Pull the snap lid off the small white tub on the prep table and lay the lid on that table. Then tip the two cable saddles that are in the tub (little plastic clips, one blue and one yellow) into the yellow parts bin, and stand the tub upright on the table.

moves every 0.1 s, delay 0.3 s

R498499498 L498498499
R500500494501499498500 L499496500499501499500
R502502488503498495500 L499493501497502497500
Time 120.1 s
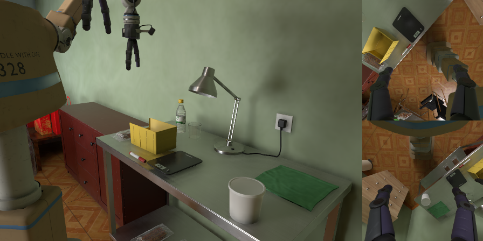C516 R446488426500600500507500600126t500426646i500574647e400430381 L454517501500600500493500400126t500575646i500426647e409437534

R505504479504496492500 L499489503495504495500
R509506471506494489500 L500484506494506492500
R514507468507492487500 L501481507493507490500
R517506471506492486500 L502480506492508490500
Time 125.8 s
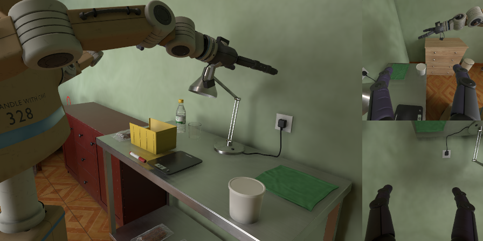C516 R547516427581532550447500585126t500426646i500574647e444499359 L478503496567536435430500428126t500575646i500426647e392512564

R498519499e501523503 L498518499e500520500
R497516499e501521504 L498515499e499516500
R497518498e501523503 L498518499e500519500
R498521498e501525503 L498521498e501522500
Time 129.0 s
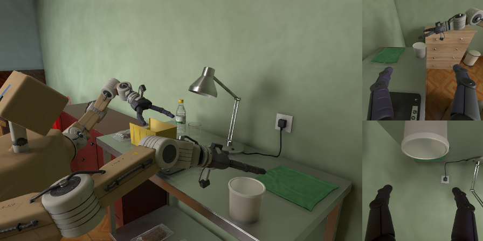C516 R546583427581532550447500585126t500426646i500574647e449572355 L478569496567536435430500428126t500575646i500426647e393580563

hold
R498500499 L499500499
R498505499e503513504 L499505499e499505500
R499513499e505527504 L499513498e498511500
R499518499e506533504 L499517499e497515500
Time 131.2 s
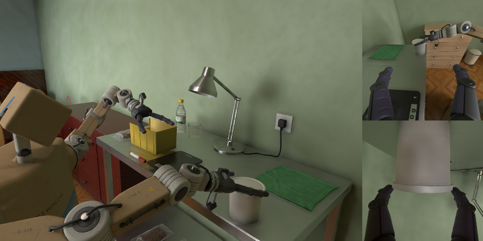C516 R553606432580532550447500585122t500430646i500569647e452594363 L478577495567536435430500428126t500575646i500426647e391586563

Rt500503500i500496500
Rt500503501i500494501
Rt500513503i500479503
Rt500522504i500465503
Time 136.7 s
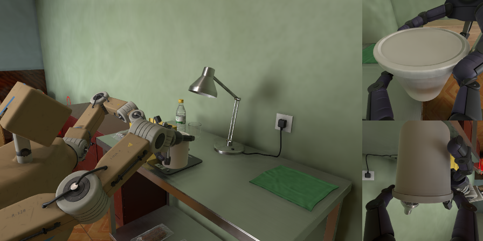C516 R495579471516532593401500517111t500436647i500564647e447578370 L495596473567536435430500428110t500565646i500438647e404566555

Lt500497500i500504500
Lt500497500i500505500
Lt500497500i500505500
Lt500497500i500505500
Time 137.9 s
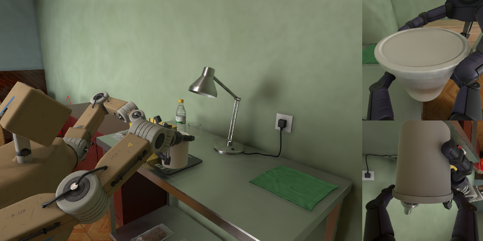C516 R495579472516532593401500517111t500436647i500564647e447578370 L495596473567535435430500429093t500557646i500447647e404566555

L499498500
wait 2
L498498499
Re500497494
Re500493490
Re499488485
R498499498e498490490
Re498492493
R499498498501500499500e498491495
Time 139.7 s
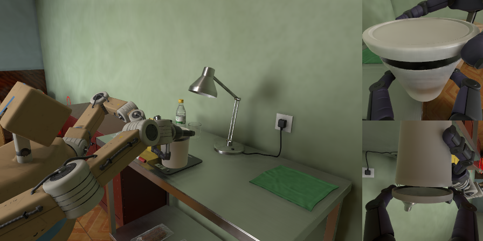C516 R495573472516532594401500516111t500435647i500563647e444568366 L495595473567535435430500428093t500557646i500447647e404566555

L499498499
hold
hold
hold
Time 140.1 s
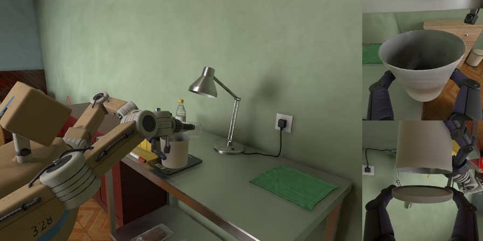C516 R495569472516532594401500517111t500435647i500563647e443566368 L495595473567535435430500428093t500557646i500447647e404566555

R505496491500503500500
R514493483499506500500
R523492474499510501500
R531494468499514501500
R536502467499516500500
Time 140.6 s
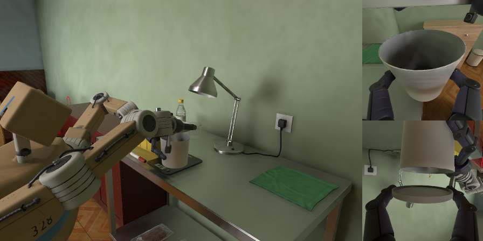C516 R498568468520532593402500521111t500435647i500563647e443565367 L495595473567535435430500428093t500557646i500447647e404566555

R538512470499516500500
R536524476500515500500
R533532480500515499500 L498498501
R531538484500514499500 L495496506499498502500
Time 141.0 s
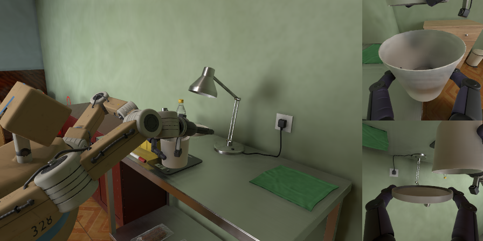C516 R515570455539534586409500542111t500435647i500563647e443565362 L495595473567535435430500428093t500557646i500447647e404566555

R528541489500512499500 L491493513498495505500
R525544493501511499500 L486490523497492508500
R523546495501511500500 L482487530496489511500
R521548496501511500500 L480485534495487512500
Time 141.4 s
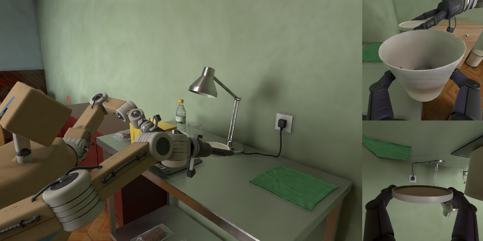C516 R530586449556533576419500559111t500435647i500563647e448575360 L493594476568537436433496426093t500557646i500447647e401568556

R519546497501509499500 L481486534495487511500
R516548498500507499500 L481487534495487512500
R512548499500506499500 L482487533495486512500
R505540499 L482488532495485511500
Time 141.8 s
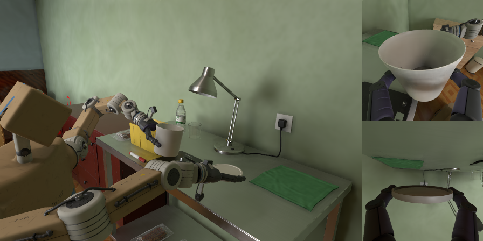C516 R541607447566532567429500570111t500435647i500563647e451588363 L485589490572543445448481417093t500557646i500447647e391575560

R500532499 L483489531495485510500
R498522498 L484489531495485510500
R498513498t500518502i500470502e499507503 L485489530495485510500
R498506498t500506501i500490502e499503503 L486489529495485509500
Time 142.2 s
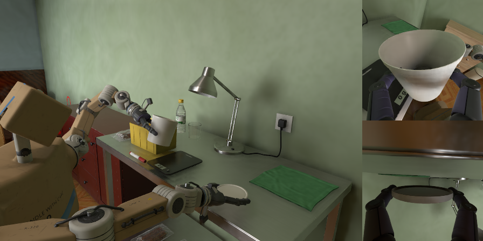C516 R545626447570532564433500574111t500435647i500563647e452600366 L478585505575550456471466411093t500557646i500447647e382576560

R498501499t500499500i500501500e499501504 L488489529495484508500
Rt500497500i500503500 L489489529494484508500
R498497499t500495500i500505500 L489490528494484508500
R498491499t500492500i500509500 L491491526495484507500
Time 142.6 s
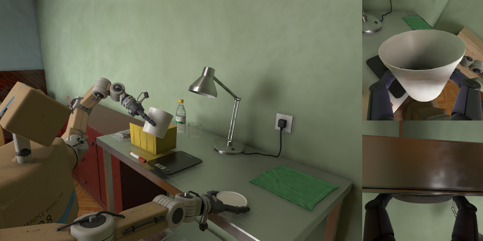C516 R545631447570532564433500574114t500434646i500564647e452601366 L472581519576557469496456410093t500557646i500447647e375571557

R497482497 L492490525495483506500
R495473493i500504500 L493491525494483505500
R492466489 L494491524494483505500
R490465487t500501500 L495491524495483504500
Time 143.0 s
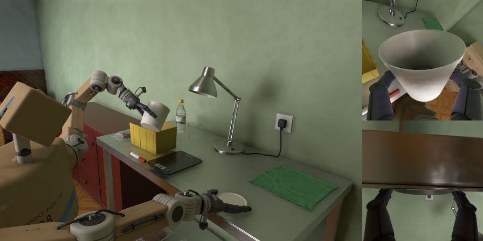C516 R544627447570532564433500574126t500426646i500574647e452599365 L468578531576563482523448418093t500557646i500447647e370565552

R489468486 L496492523495484504500
R491475489 L497493522495484503500
R494484492 L497493520496485502500
R496491496 L498494515497488502500
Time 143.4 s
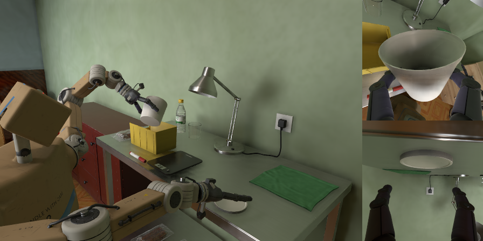C516 R541613442570532564433500574126t500426646i500574647e452590356 L466575543574567494546443431093t500557646i500447647e368559548

R498496498 L498495509498492501500
L499497503499496500500
L499498500
hold
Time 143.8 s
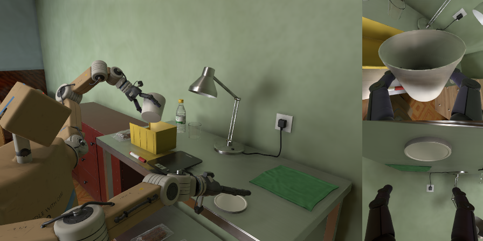C516 R540609440570532564433500574126t500426646i500574647e452588354 L466573550572569504559441444093t500557646i500447647e369555545

hold
L498499500497500500500
L499500501493500501500
L499502502488500501500
L499504503484500502500
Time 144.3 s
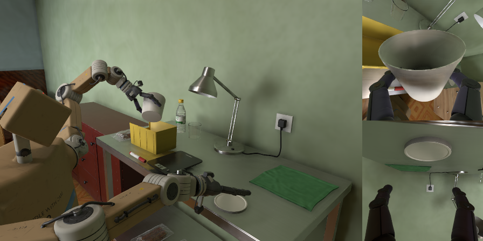C516 R540609440570532564433500574126t500426646i500574647e452588354 L466573550573569504559441445093t500557646i500447647e369555545

L499505505483500502500e506504505
L500505505482500502500e506504505
L500505506482500502500
L500506507482500502500
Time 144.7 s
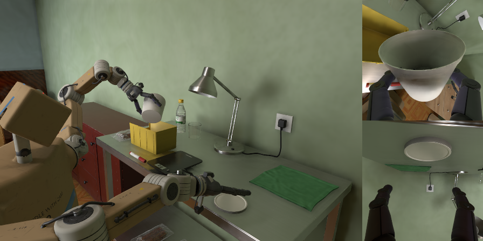C516 R540609440570532564433500574126t500426646i500574647e452588354 L466575552571570490560432458093t500557646i500447647e371557547

L500508508482500502500
L500510509482500502500e510509508
L500511509483500502500e509509507
L499511509483500502500
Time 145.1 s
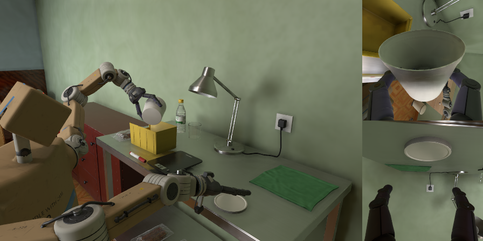C516 R540609440570532564433500574126t500426646i500574647e452588354 L466578555569566471562425478093t500557646i500447647e375560551

L499509509485500502500
L500507507488500501500
L500502505491500501500
L499498504493500501500
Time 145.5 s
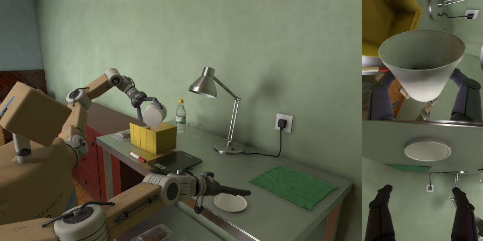C516 R540609440570532564433500574126t500426646i500574647e452588354 L466583559567558454564424499093t500557646i500447647e379564554

L499497502494500501500
L499496502494500500500
L499496503494500500500
L499496503494500501500
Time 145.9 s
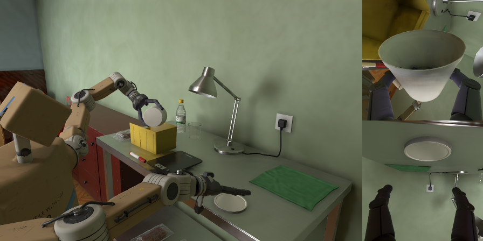C516 R540609440570532564433500574126t500426646i500574647e452588354 L467584561567552447565425509093t500557646i500447647e382564554

L499496502494500501500
L499496502494500500500
L499497503493500500500
L499497503493500500500
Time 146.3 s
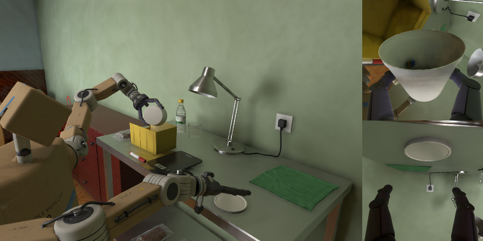C516 R540609440570532564433500574126t500426646i500574647e452588354 L467583563566548442566427516093t500557646i500447647e386563554

L500497503494500501500
L500497503494500501500
L499497503494500500500
L499497503494500500500
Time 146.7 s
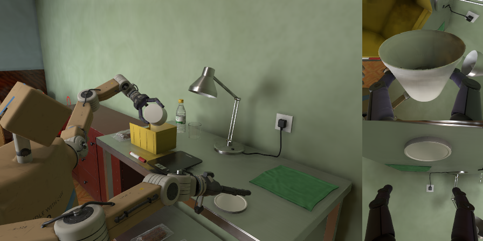C516 R540609440570532564433500574126t500426646i500574647e452588354 L467582565566541437567429524093t500557646i500447647e389564555

L499497503494500501500
L499498502495500501500
L498498500497500500500
hold
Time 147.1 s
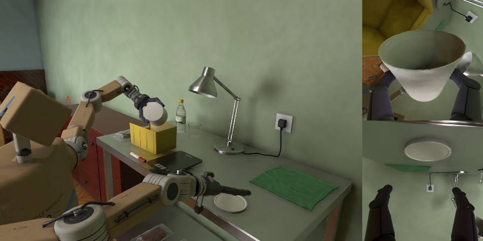C516 R540609440570532564433500574126t500426646i500574647e452588354 L467581566565536434567432529093t500557646i500447647e392565555

hold
hold
hold
hold
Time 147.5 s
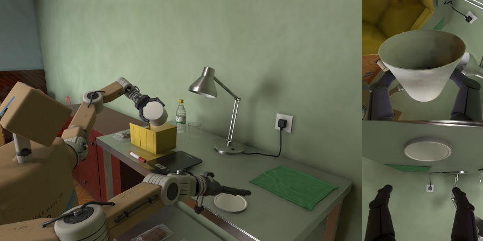C516 R540609440570532564433500574126t500426646i500574647e452588353 L467581567565534432568434532093t500557646i500447647e393566556

hold
L499498498
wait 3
L498497496503499499500
L498496493507499499500
L497493490512500498500
L497492488515500498500
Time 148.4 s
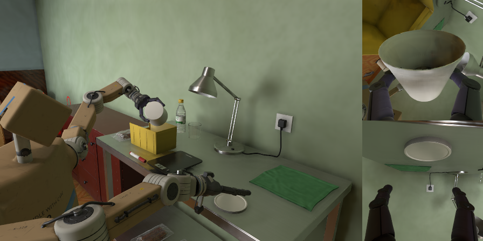C516 R540609440570532564433500574126t500426646i500574647e452588354 L468581567566535433567433531093t500557646i500447647e392565556

L497491487517500498500
L498491485518500498500
L500492481517501496500
L502492475517503493500e487508504
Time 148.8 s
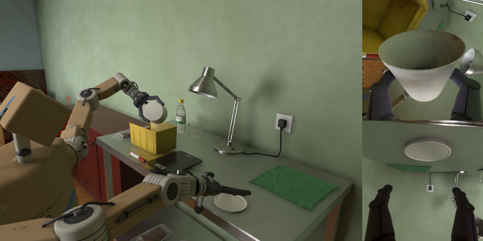C516 R540609440570532564433500574126t500426646i500574647e452588353 L467579562567546442565426516093t500557646i500447647e386561553

L503493470515505491500
L505493467514506489500
L507494467513506489500
L507494467513505489500
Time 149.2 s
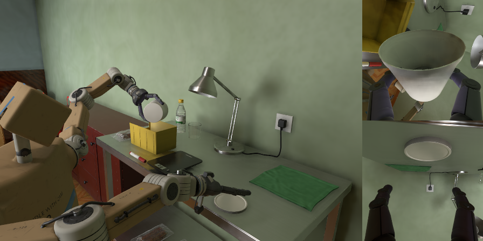C516 R540609440570532564433500574126t500426646i500574647e452588354 L469576553569554452559419494093t500557646i500447647e379564554

L509496468513505489500
L511498470513506489500
L513500472514506489500
L514502474514505490500
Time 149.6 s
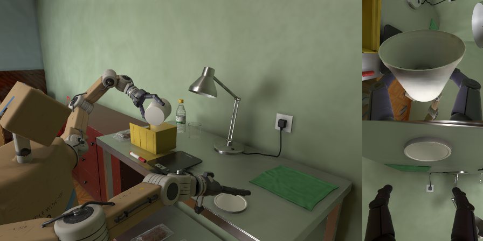C516 R540609440570532564433500574126t500426646i500574647e452588354 L473575539574552457544414473093t500557646i500447647e377572558

L515503475514505490500
L517504476514505490500
L519507478514505490500
L521509480514505490500
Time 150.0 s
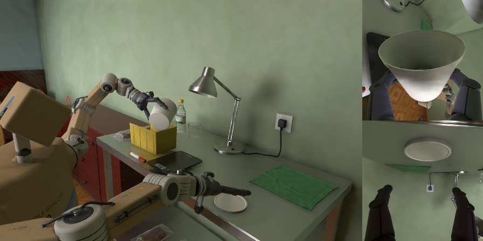C516 R540609440570532564433500574126t500426646i500574647e452588354 L480576528579549462528418451093t500557646i500447647e380574559

L522510481515505491500
L522510482515505491500
L525512483515504491500
L526514486515504491500
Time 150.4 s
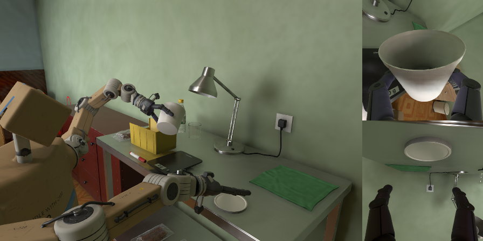C516 R540609440570532564433500574126t500426646i500574647e452588354 L490580519582546467513428432093t500557646i500447647e385572559

L528516488516504492500
L530518489516504492500
L531519490516504492500
L532520491516504492500
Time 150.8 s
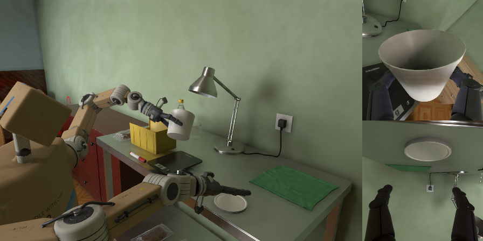C516 R540609440570532564433500574126t500426646i500574647e452588354 L504587513586543473499448414093t500557646i500447647e392566556

L534522493516503492500
L536524495516503492500
L537526496516503493500
L538528497517503493500
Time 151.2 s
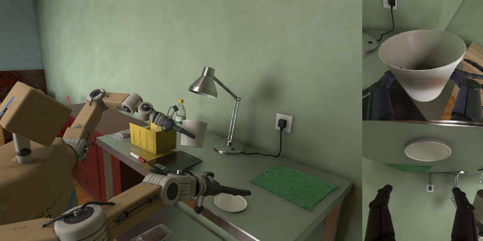C516 R540609440570532564433500574126t500426646i500574647e452588354 L517595509589540478491468406093t500557646i500447647e405561551

L535530498516503494500
L529534499513502495500
L516532499508501496500
L504528500
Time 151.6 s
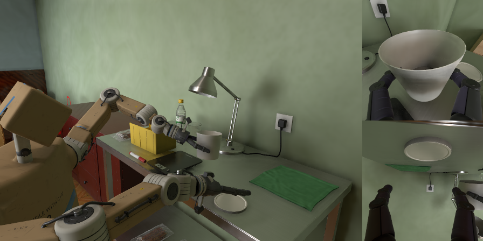C516 R540609440570532564433500574126t500426646i500574647e452588354 L534608508591537483484492402093t500557646i500447647e422561544

L499521501
L499514500
L499506500
hold
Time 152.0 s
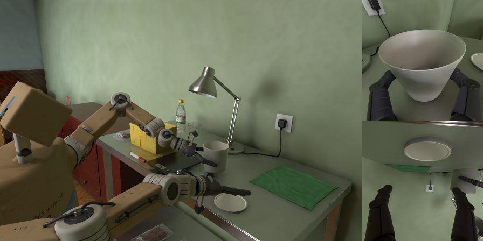C516 R540609440570532564433500574126t500426646i500574647e452588354 L538620508592535484483500401093t500557646i500447647e429566543

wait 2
L499498499
Lt500485501i500521499
Lt500495500i500507500
L498499499t500501500i500499500
Lt500504500i500497500
Lt500505500i500496500
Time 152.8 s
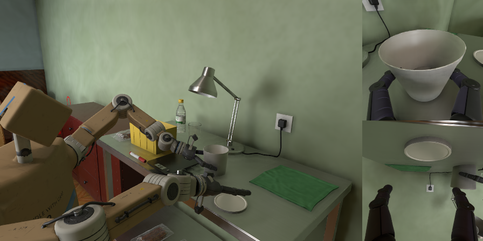C516 R540609440570532564433500574126t500426646i500574647e452588354 L538622508592535484483500401094t500557646i500446647e430567543

L499498499t500517499i500483500
L498497499t500513500i500482500
L492493501
L483488503t500503500
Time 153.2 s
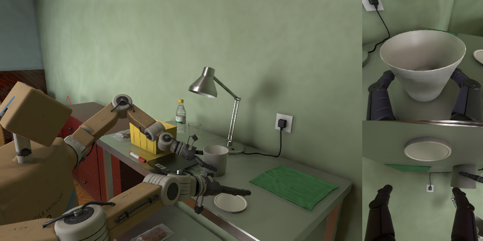C516 R540609440570532564433500574126t500426646i500574647e452588354 L538623508592535484483500401108t500564646i500440647e430567543

L473481504t500501500
L466476505
L462473506
L461473506e461501517
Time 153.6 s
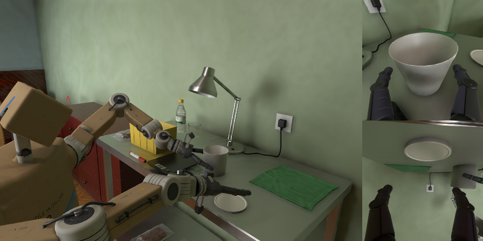C516 R540609440570532564433500574126t500426646i500574647e452588354 L532618510592535484483500401126t500575646i500426647e423565547

L461473506
L465476506
L474482504
L482487503
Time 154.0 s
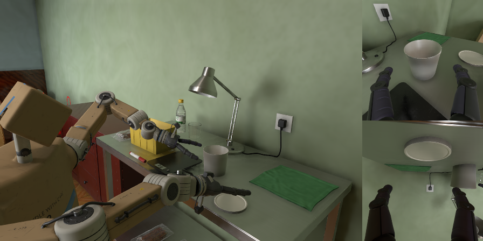C516 R540609440570532564433500574126t500426646i500574647e452588354 L515607512593534484483500401126t500575646i500426647e405566554

L491493502
hold
hold
hold
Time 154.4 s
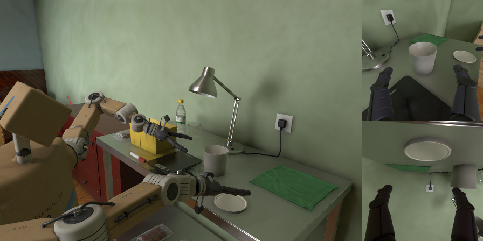C516 R540609440570532564433500574126t500426646i500574647e452588354 L507602514592535484483500401126t500575646i500426647e396566556

L498498499
hold
hold
hold
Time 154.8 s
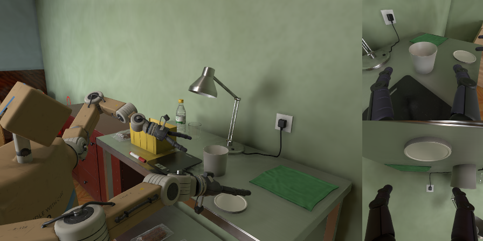C516 R540609440570532564433500574126t500426646i500574647e452588354 L507602514592535484483500401126t500575646i500426647e396566556

hold
hold
hold
hold
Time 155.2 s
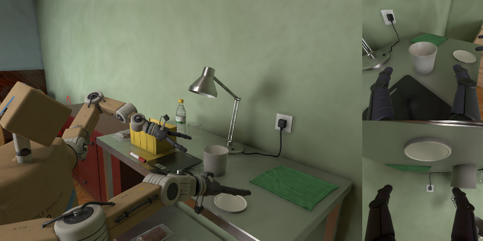C516 R540609440570532564433500574126t500426646i500574647e452588354 L507602514592535484483500401126t500575646i500426647e396566556

done
